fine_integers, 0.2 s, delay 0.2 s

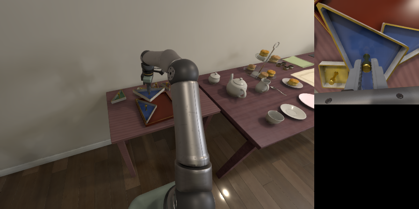R 680 -52 129, 0 0 -100, -90 44 0, 15. Camera 10 123 669, 67 -23 -70, -33 -94 0
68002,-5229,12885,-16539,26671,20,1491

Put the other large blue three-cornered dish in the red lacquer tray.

69087,-7807,12420,-19485,24610,37,0
